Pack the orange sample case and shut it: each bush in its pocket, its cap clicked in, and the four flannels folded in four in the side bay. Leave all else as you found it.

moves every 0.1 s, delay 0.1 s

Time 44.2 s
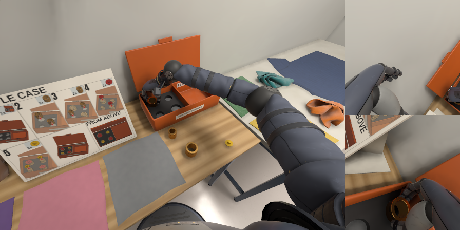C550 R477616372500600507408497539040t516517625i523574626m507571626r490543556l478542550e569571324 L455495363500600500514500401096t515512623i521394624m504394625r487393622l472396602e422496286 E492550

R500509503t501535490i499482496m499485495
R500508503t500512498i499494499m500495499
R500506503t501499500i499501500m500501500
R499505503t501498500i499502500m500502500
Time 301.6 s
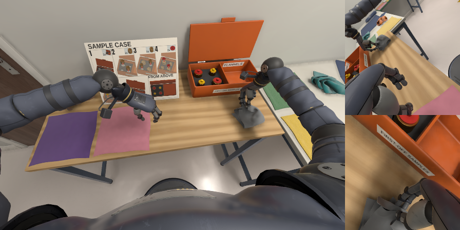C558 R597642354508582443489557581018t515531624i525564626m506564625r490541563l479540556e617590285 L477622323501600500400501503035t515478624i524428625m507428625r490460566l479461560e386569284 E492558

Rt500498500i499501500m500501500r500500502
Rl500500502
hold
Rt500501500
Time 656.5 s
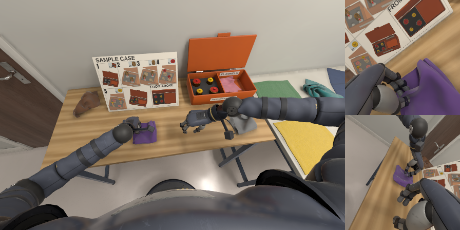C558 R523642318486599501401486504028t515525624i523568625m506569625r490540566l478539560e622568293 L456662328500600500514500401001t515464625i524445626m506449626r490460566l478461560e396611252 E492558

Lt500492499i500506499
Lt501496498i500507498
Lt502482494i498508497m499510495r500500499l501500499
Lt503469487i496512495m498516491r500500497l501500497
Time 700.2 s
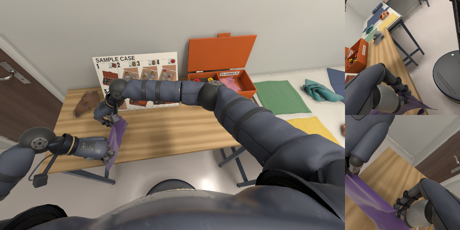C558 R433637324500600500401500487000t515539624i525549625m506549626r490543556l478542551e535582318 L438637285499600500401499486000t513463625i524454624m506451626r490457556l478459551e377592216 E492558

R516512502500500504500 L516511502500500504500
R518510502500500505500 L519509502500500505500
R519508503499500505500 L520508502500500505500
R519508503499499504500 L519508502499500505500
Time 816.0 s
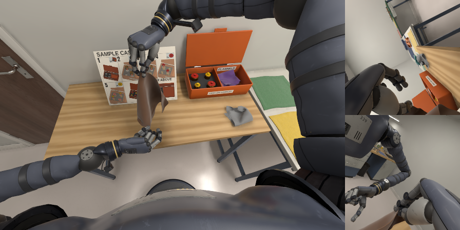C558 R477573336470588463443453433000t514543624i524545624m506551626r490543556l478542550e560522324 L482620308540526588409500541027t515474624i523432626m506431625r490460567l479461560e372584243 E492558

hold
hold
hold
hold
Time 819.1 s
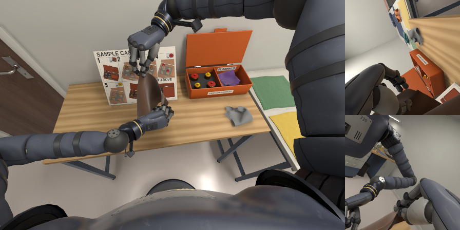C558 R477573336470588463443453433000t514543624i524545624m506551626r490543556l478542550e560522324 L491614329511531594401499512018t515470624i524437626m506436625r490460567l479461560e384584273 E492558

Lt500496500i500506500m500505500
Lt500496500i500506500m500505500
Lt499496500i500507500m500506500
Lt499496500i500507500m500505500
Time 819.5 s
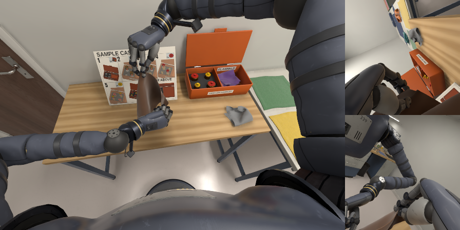C558 R477573336470588463443453433000t514543624i524545624m506551626r490543556l478542550e560522324 L491614329511531594401499512007t515466624i524444626m506442626r490460567l479461560e384584273 E492558

Lt500496500m500506500
Lt500495500m500506500
Lt500495500i500506498m500506500
Lt500495500m500506500
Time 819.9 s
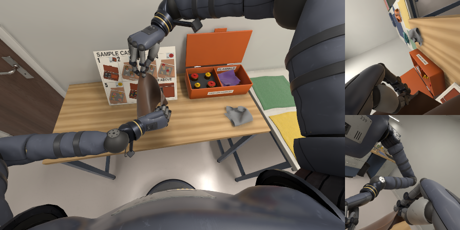C558 R477573336470588463443453433000t514543624i524545624m506551626r490543556l478542550e560522324 L491614329511531594401499512000t515462625i524449626m506448626r490460567l479461560e384584273 E492558

Lt500493500m500505499
Lt501489497i498504498m499505497r500500499l500500499
Lt503473489i495512495m498513492r500500497l500500498
Lt506459477i492520490m497521486l500500497
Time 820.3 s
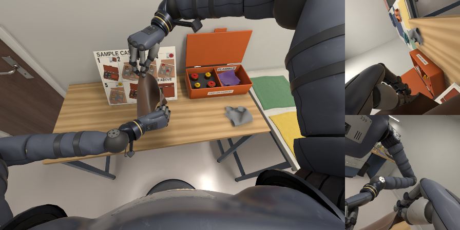C558 R477573336470588463443453433000t514543624i524545624m506551626r490543556l478542550e560522324 L491614329511531594401499512000t514460626i524450625m507449627r490460566l479461559e384584273 E492558

Lt507456473i492522489m497523485r500500497
Li492522488r500500497l501500497
Li492520489r500500497
Lr500500497l501499498
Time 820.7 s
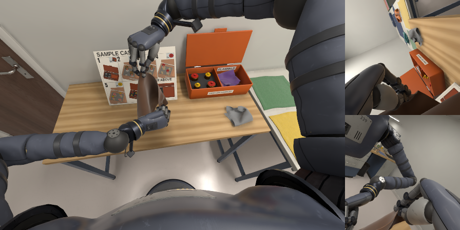C558 R477573336470588463443453433000t514543624i524545624m506551626r490543556l478542550e560522324 L491614329511531594401499512000t513458624i524453625m506450626r490460561l479461555e384584273 E492558

Lr500500497l500500498
Ll500500498
Lr500499497l500500498
Ll500499498
hold
Lr499499498l500499499
Ll500499499
R501500500 L501499500499500500500r500499499
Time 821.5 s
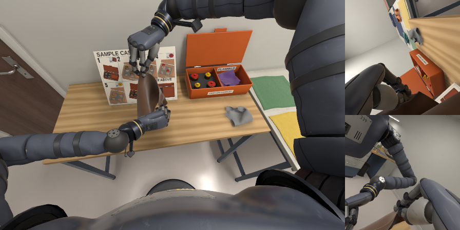C558 R477573336470588463443453433000t514543624i524545624m506551626r490543556l478542550e560522324 L491614329511531594401499512000t513458624i524453625m506450626r490459557l478459551e384584273 E492558

R504501503501502498500 L504499498496499500500r500498499
R507502506502505497500 L509499494492498500500
R511503509503507496500e514497498 L513498492488498500500
R514504511503508495500e518500498 L516498491485498500500
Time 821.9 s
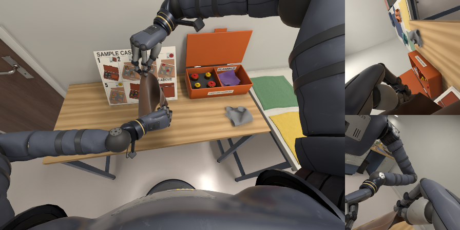C558 R480574339471590468437457435000t514543624i524545624m506551626r490543556l478542550e563520324 L494614327509541591400501510000t513458624i524453625m506450626r490457556l478458551e387582278 E492558

R515504512503509494500 L517497490483497500500m497523485
R515505513503510494500 L517497489483497500500
R515507514503510494500e515498497 L516495488483497500500
R515509514504510494500e516502498 L516493488483497500500
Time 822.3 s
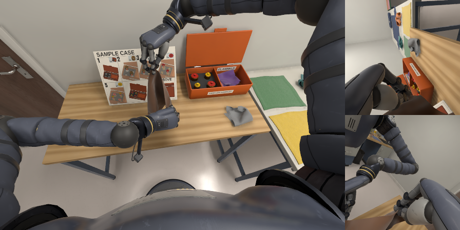C558 R486576344475594475425465443000t514543624i524546624m506551626r490543556l478542550e570519322 L500614322506562578400503505000t513457624i524454624m506450626r490457556l478458551e394578288 E492558

R515510514504509494500e515501497 L516492488483497500500
R516510514503509494500e514501497 L516492489483497500500
R517512514503510494500e514503498 L515491490483497499500
R516514513503510494500e514502497 L514490490483497499500
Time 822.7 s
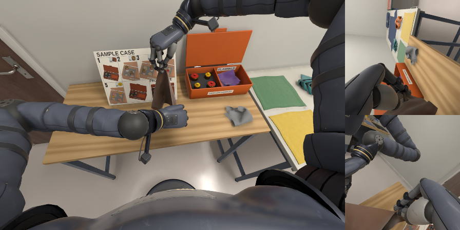C558 R493581351481597483415475453000t515544624i524546624m506551626r490543556l478542550e576520321 L507611317503579561400504500000t513457624i524454624m506450627r490457556l478458551e402572297 E492558

R517514512504509494500i492482490e514502497 L513489491483497500500
R517515511504509494500e515504497 L513488492483497500500
R518516510503510494500 L513487492483497500500
R518515510503510494500e513502496 L513487493483497500500
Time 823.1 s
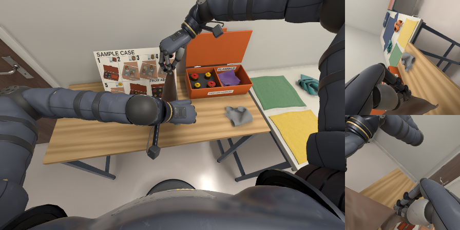C558 R501588356487599490408485464000t515544624i524547625m506551626r490543556l478542550e582522320 L513606313501592540400503495000t513457624i524454624m506450627r490457556l478458551e409567302 E492558

R518514509504509494500e514502496 L512488495483497500500
R518515507504509495500e513501496 L512489496483497500500t508459475
R518515506504510495500e513500495 L512490496483497500500
R517514506503509494500e513503495 L512490497483497499500
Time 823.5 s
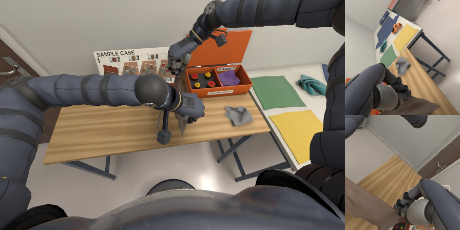C558 R509595359494600496403494477000t515544624i525547625m506551626r490543556l478542550e588522318 L518602311499599516401501489000t513457624i524454624m506450627r490457556l478458551e415563306 E492558

R515511506503508495500e511505497 L511491497485498499500
R511509506503506496500e510506497 L508494497489498500500
R506504505502504498500 L504497497493499500500
R502500504 L502499496
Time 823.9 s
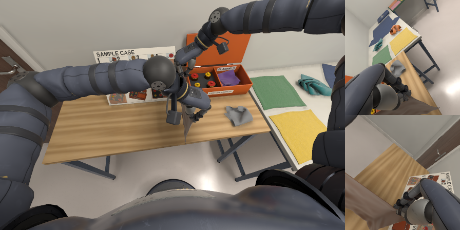C558 R514599360500600498401500486000t515545624i525548625m506551626r490543556l478542550e592524317 L521599310499600501401499486000t513457624i524454624m506450627r490457556l478458551e418562307 E492558

hold
hold
hold
hold
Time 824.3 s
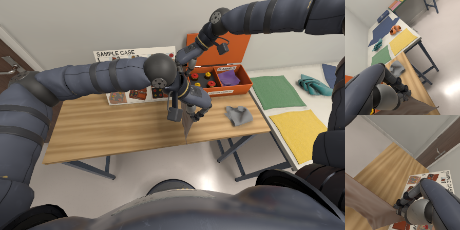C558 R514599360500600498401500486000t515545624i525548625m506551626r490543556l478542550e592524317 L521598310500600500401500486000t513457624i524454624m506450627r490457556l478458551e418562307 E492558

hold
R498505503502500499500 L498508495500500499500
R495512502 L495515495500500498500
R493517501501499498500 L493521495e488513493
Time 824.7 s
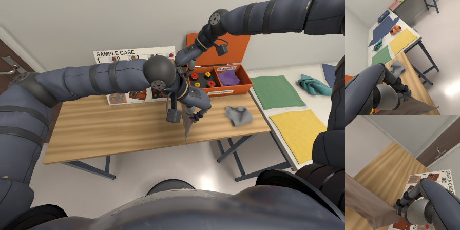C558 R513602360501600499401501486000t515545624i525548625m506551626r490543556l478542550e591525318 L520601310501600501401501486000t513457624i524454624m506450627r490457556l478458551e417564306 E492558

R492520501501499497500 L492522496499500497500e489512492
R491521500502500497500 L492523495500500497500
R490520500502500497500 L489522495500500497500
R486517499501500497500 L486520494500501497500
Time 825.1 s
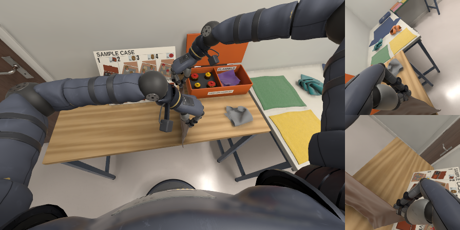C558 R510610358506600500401506486000t515545624i525548625m506551626r490543556l478542550e586527320 L517610309504600501401505486000t513457624i524454624m506450627r490457556l478458551e411570303 E492558

R483516499501500497500 L483518495500501496500
R481515499501500497500 L481516495500500496500
R480514499502500497500 L480516495500500497500
R480513499502500497500e479505507 L480516494500500497500
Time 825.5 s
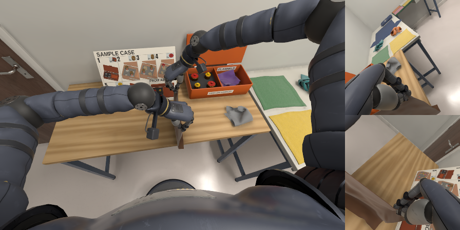C558 R503617357510599500401510486000t515545624i525548625m506551626r490543556l478542550e578528323 L510617309509600501401510487000t513457624i524454624m506450627r490457556l478458551e402574296 E492558

R480512499501499497500e481510507 L481515494500500497500
R481512499501499497500e481510506 L481515494500500497500
R481513500501500497500 L480514495501500497500
R480513499501500497500 L480514495501500497500
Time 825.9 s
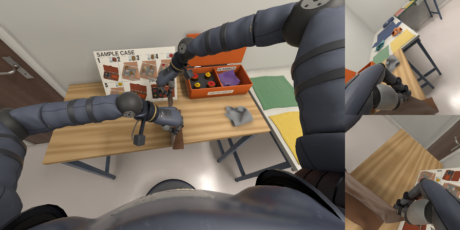C558 R495623356515599501402515486000t515545624i525548625m506551626r490543556l478542550e569532326 L502622307514599502402514486000t513457624i524454624m506450627r490457556l478458551e393577288 E492558

R479513499501500497500 L480514494500501497500
R479512499 L480515494500501497500
R480512499501500498500e478509503 L480514495500500497500
R480513499501500497500e479514503 L480514494500500497500
